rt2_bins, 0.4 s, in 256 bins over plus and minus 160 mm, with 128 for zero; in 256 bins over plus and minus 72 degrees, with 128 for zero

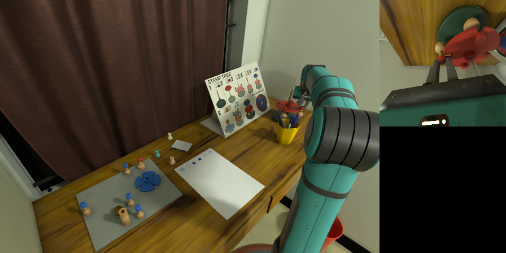R 236 -715 105, 7 -46 -89, 99 16 0, 17. Camera 119 359 617, 52 -64 -56, -79 -61 -4

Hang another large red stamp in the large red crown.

0 139 128 125 128 128 128 255
